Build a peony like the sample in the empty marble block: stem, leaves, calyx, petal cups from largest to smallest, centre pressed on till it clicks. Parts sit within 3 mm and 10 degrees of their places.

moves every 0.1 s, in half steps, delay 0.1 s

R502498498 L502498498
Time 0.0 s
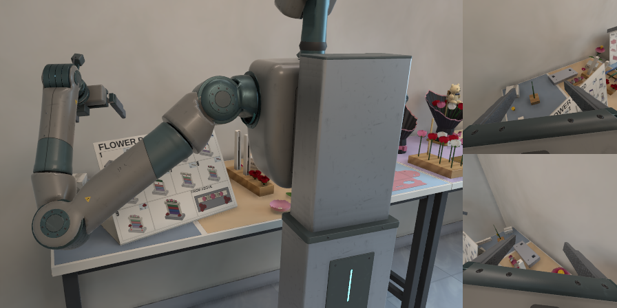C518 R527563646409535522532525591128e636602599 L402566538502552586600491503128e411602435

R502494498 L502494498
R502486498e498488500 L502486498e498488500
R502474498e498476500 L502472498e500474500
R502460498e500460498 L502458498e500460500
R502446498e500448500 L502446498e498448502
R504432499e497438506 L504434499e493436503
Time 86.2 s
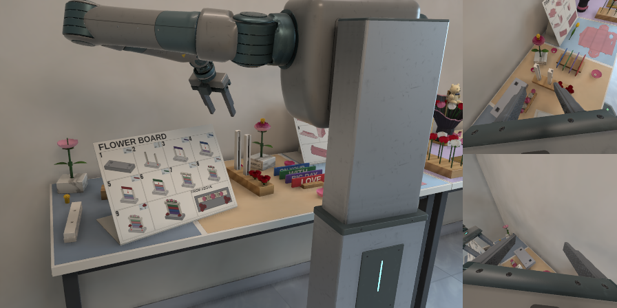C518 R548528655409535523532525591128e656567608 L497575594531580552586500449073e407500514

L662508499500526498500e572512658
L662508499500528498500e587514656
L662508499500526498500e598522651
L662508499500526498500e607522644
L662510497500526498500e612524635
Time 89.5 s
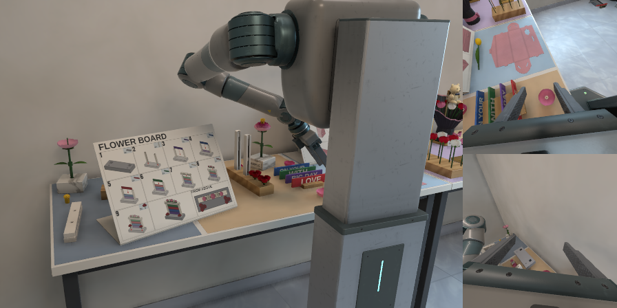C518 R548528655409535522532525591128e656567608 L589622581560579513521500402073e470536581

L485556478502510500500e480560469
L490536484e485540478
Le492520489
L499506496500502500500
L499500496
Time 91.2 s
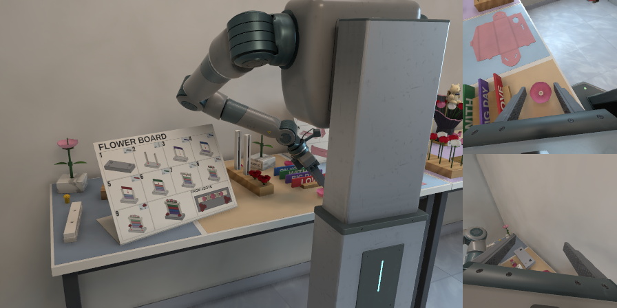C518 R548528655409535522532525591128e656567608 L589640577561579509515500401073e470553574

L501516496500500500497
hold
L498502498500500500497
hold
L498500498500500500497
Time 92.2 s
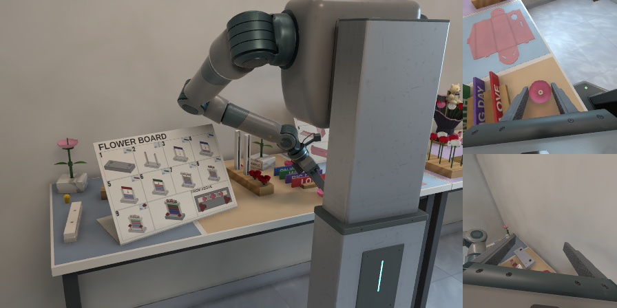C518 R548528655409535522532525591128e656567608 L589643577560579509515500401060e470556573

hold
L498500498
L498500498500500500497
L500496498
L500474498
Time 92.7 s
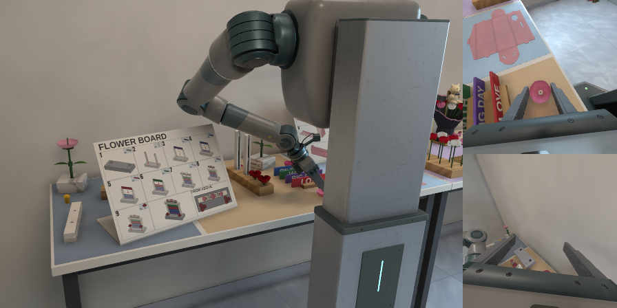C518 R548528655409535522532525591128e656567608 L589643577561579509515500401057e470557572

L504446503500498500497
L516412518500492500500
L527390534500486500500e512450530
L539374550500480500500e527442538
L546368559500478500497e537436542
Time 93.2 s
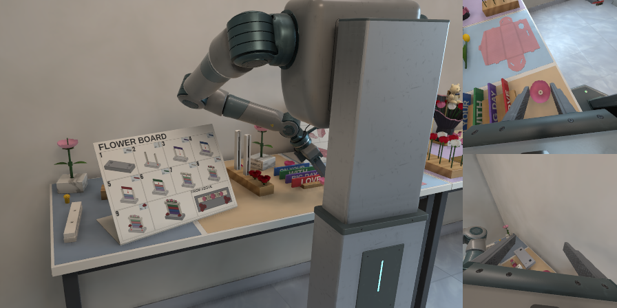C518 R548528655409535522532525591128e656567608 L592630581560579512520500402055e470552575

L550366564500476500500e542430544
L550364564502476500500e546426543
L548364563502474500500e549424541
L546362563502474500500e549418539
L535362564500472498497e546418533
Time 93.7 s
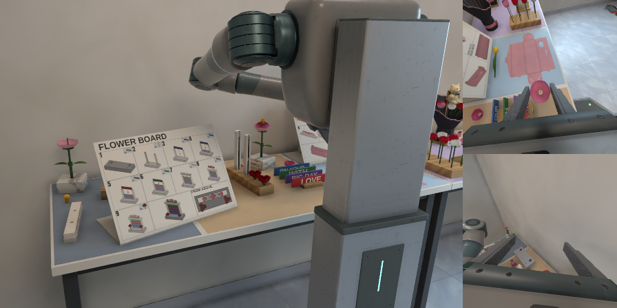C518 R548528655409535522532525591128e656567608 L601604594557579522536500407054e478538583

L521360564500468498500e535416527
L491362561500464498500e510416518
L458370557502460500500e485420508
L415392544502458500500e450436493
L383420530502458500500e418450480
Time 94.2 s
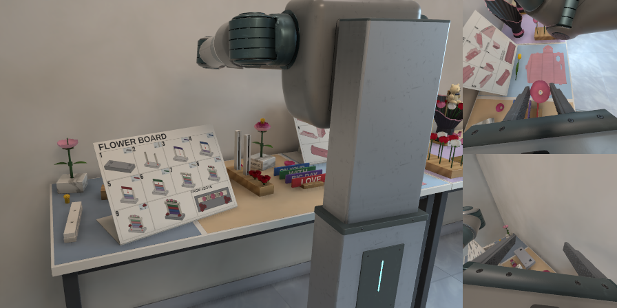C518 R548528655409535522532525591128e656567608 L602578606551579534556500417052e483522589

L359452514502462498500e394474465
L346476502500466498500e378486452
L341494494500470500500
L342504488500474500500
L343510484500474502500e370512423
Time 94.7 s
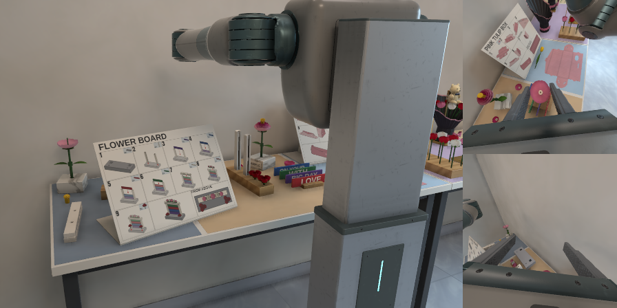C518 R548528655409535522532525591128e656567608 L574570609541579546574500433052e464515582

L343514484500474502500e371506415
L341514483500474502500e376506406
L341516483500476500500e376506391
L341514483500476500500e379506382
L341514481500476500500e385504372
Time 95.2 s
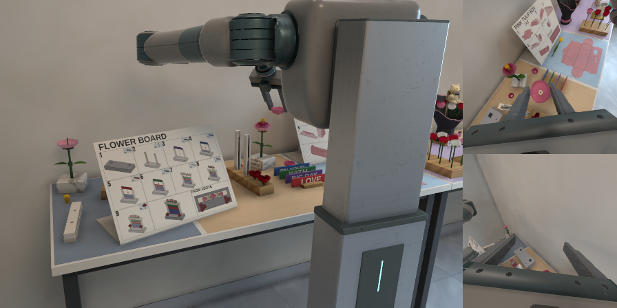C518 R548528655409535522532525591128e656567608 L543573606533579552585500447052e439517565

L341514481500474502500e395502370
L341514481500474502500e402498363
L343514482500474502500e413494360
L343514482500474500500e422494354
L343514482500474500500e430492351
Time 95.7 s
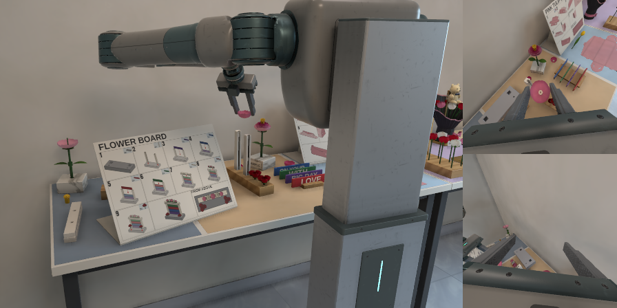C518 R548528655409535522532525591128e656567608 L511576603523579557593500462052e418518539

L341514481500474500500e441490350
L341514481500476502500
L341514481500476502500
L343514482500474502500
L343514484500474500500e479488376
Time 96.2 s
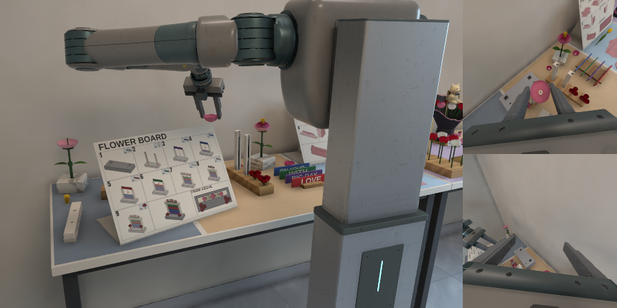C518 R548528655409535522532525591128e656567608 L480579600513579560598500478052e406516509

L343514482500474500500e486484385
L341512481500474502500
L343512482500474502500
L343512482500476500500
L343512482502476500500
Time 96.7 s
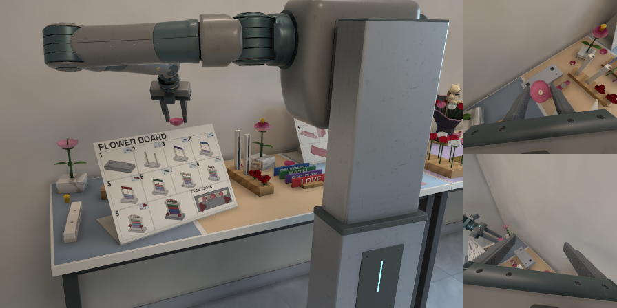C518 R548528655409535522532525591128e656567608 L449582597503579561600500495052e403513486

L341512481502474500500
L343512480502474502500
L343514480500474502500
L343512482500474502500
L343512482500474500500
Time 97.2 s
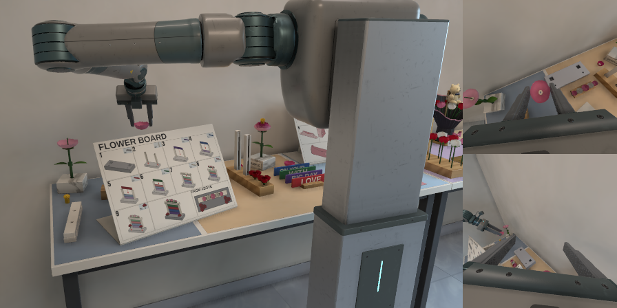C518 R548528655409535522532525591128e656567608 L418585594493579561599500512052e404513472

L343512480500474500500
L351510481500476502500
L391506484500482502500
L439502491
hold
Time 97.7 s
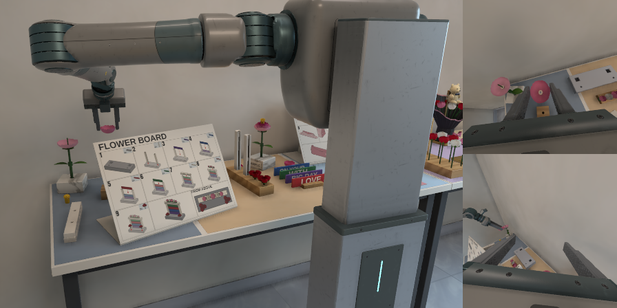C518 R547528655409535522532525591128e656567608 L390588591484579559596500527052e405512468

hold
L502496498
hold
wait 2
L504498499
L508496499
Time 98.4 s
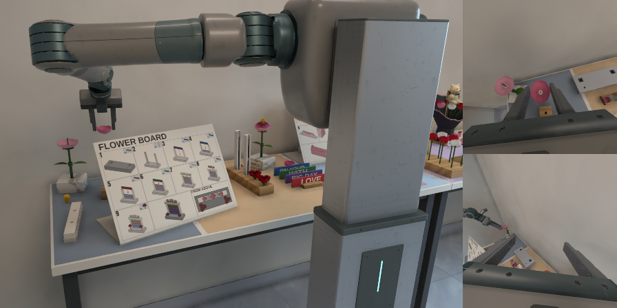C518 R548528655409535522532525591128e656567608 L388588590482579559596500528052e405512468

hold
hold
hold
hold
L454502494500492500500
L409506489500486500500e496496512
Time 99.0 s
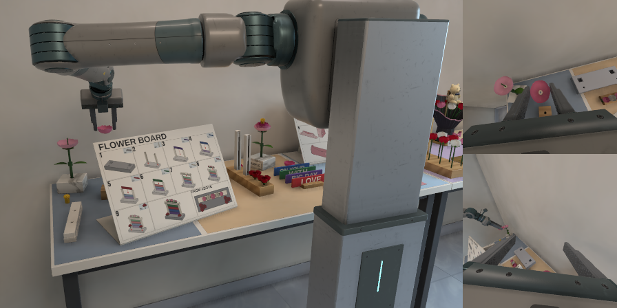C518 R548528655409535522532525591128e656567608 L388588590482579559596500528052e405512468

L383510485502482500500
L385508486502482500500
L409506487500484502500
L435502489500488502500
L463500493
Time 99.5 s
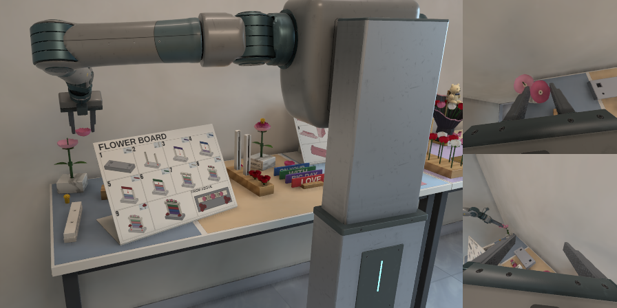C518 R547528655409535522532524591128e656567608 L368590588477579557592500539052e405512470

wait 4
L502496498
hold
hold
hold
L482496510
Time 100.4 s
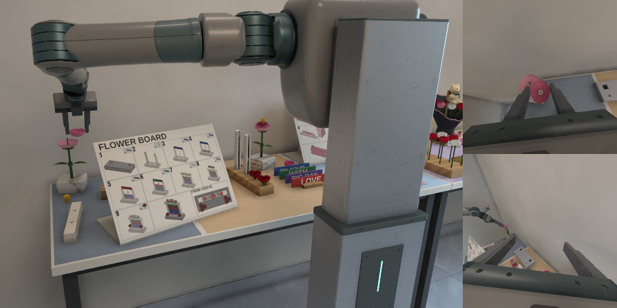C518 R548528655409535522532525591128e656567608 L364590588475579556591500541052e404512471

L463498519
L447498529
L443498530
L452496525
L465496517
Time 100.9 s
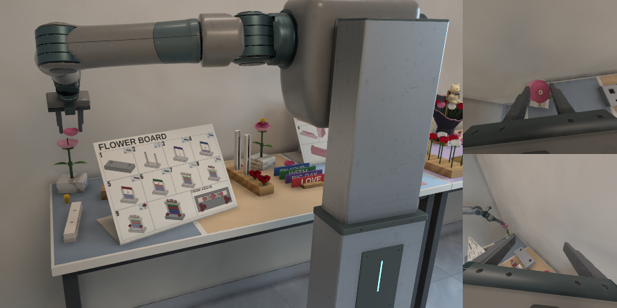C518 R547528655409535522532525591128e656567608 L356591592475579556591500540052e404514476

L480500509
L492506503
L498514500
L502522500e500502514
L502528498
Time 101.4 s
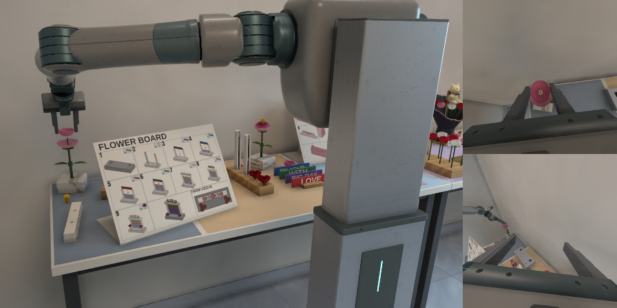C518 R548528655409535522532525591128e656567608 L352592594475579556591500540052e404515480

L502532498
L502530498
L503528496
L503516496
L503508496
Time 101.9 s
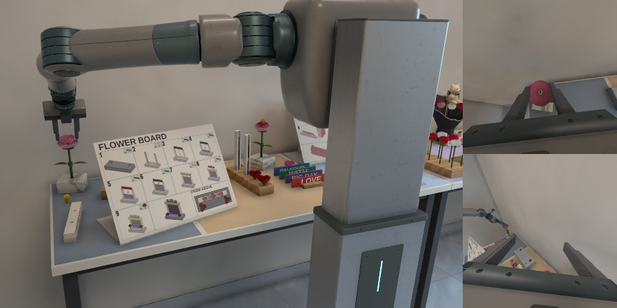C518 R548528655409535522532525591128e656567608 L352599594475579556591500541052e404516482

hold
hold
hold
L504496499500500500524
hold
hold
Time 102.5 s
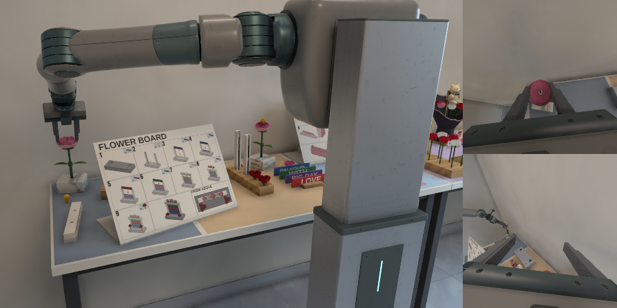C518 R548528655409535522532525591128e656567608 L352600593475579556591500541054e404516483

hold
L502494498
L507476491
L519458482500500500497
L544452486
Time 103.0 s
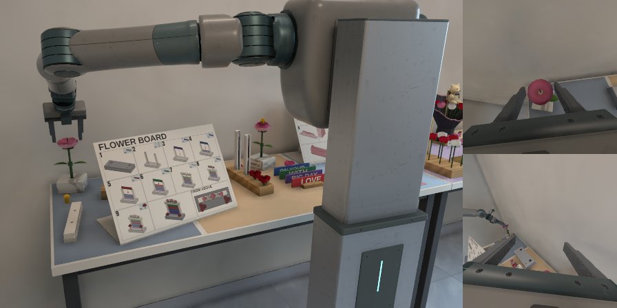C518 R548528655409535522532525591128e656567608 L353599593475579556591500541076e404516482

L573458496500502500497
L605470513
L630480525500504500497
L647486531500504500500
L653488534500506500497
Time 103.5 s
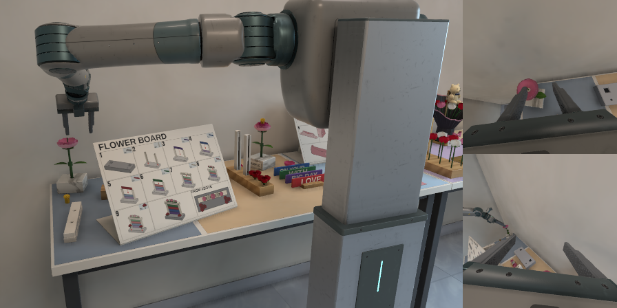C518 R548528655409535522532525591128e656567608 L367592593475579556592500540067e404514476

L655488534e498502528
L655488534500506500497e497498534
L657488534
L656488536500504498500
L656488536500504498500
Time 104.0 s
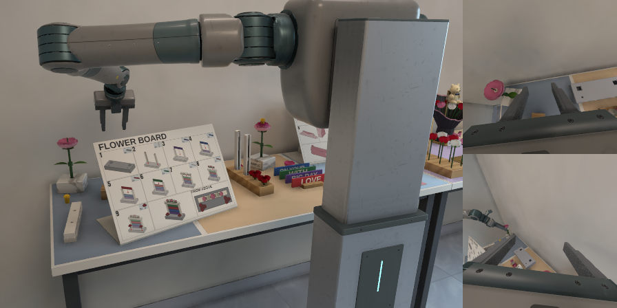C518 R548528655409535522532525591128e656567608 L396590600477579557593501537061e404514480

L654488536
L655490534502506500500e504512583
L655490534502506500497
L655490532
L655488534500504500500
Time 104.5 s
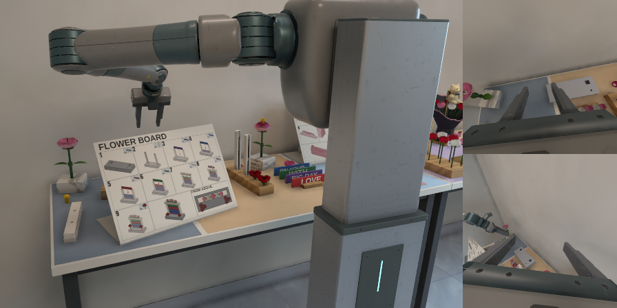C518 R548528655409535522532525591128e656567608 L427589608479579558594500534058e404516494

L655488534500504500500e527518625
L657490534500506500500e536520632
L655490534e543516637
L657490534500506500500e553520641
L655488534e563522642
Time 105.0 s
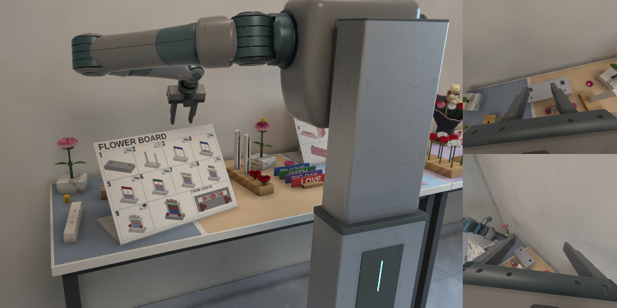C518 R548528655409535523532525591128e656567608 L457587615480579559595500531058e409520518

L655488534500504500500e574520644
L655488534500504500500e583518641
L655490532500504500500e593516639
L655490532500504500500e598516631
L655490532500506500500e608516624
